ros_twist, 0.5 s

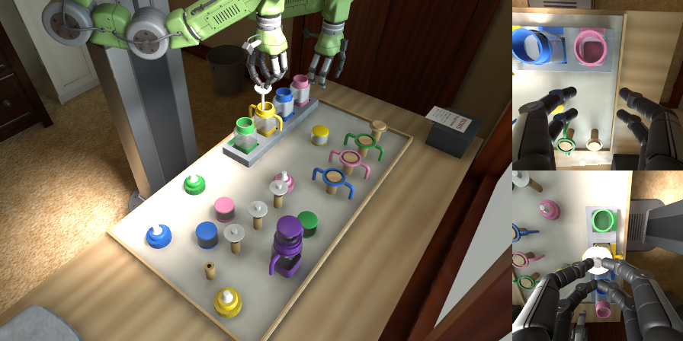R 371 60 222, 0 -1 -100, -100 -1 0, 9, tips 18 -12 146, 18 13 146, -18 5 146, -18 -6 146. L 433 277 149, 0 0 -100, -1 100 0, 62, tips 19 39 146, 18 -39 146, -18 -39 146, -18 39 146. Base. Camera 883 -626 760, -43 54 -72, 78 62 0

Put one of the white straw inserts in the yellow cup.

right_twist: {linear: {x: -0.025, y: 0.059, z: -0.008}, angular: {x: 0.00, y: 0.00, z: 0.00}}
right_gripper: {position: 0.000}
right_thumb: {thumb_x: 0.000, thumb_y: 0.000, thumb_z: 0.000}
right_index: {index_x: 0.000, index_y: 0.000, index_z: 0.000}
right_middle: {middle_x: 0.000, middle_y: 0.000, middle_z: 0.000}
right_ring: {ring_x: 0.000, ring_y: 0.000, ring_z: 0.000}
left_twist: {linear: {x: 0.000, y: 0.000, z: 0.000}, angular: {x: 0.00, y: 0.00, z: 0.00}}
left_gripper: {position: 0.062}
left_thumb: {thumb_x: 0.000, thumb_y: 0.000, thumb_z: 0.000}
left_index: {index_x: 0.000, index_y: 0.000, index_z: 0.000}
left_middle: {middle_x: 0.000, middle_y: 0.000, middle_z: 0.000}
left_ring: {ring_x: 0.000, ring_y: 0.000, ring_z: 0.000}
cmd_vel: {linear: {x: 0.000, y: 0.000}, angular: {z: 0.000}}
